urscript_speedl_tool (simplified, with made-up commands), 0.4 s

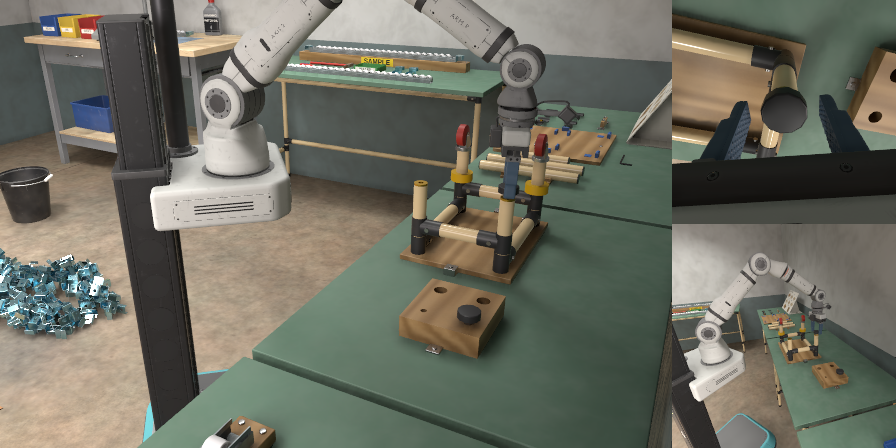R 324 420 1122, -1 100 1, -22 0 -98, 60. Base. Camera 614, -1 40 92, 100 2 0

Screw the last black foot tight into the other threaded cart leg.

speedl(in_tool([-0.013, 0.081, -0.113, -0.17, 0.40, -0.51]), a=5)
rq_move(116)
set_base([0.000, 0.000, 0.000])
